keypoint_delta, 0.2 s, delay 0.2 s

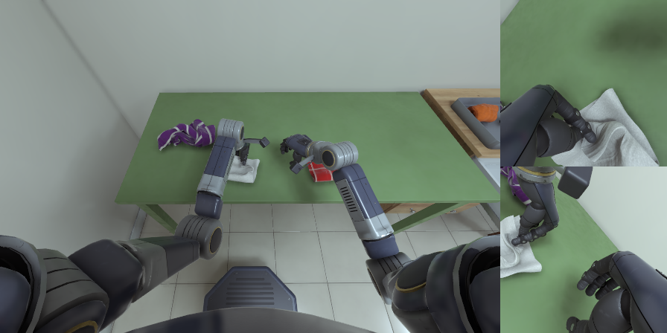R 140 572 427, -10 98 19, -46 -21 86, 37, tips 15 20 124, 21 73 126, 4 73 126, -12 74 122, -28 75 109. L -30 647 456, -6 96 -26, -22 -27 -94, 0, tips 9 -58 119, 20 -43 123, 4 -69 125, -13 -53 122, -27 -55 109. Base. Head 0 56. Camera 1490, 0 83 56, 100 0 0

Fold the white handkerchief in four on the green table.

R500500500t500500500i500500500m500500500r500500500l500500500 L502510504497499497497500497t509479488i499512493m500509497r500500500l500500500 B500500500
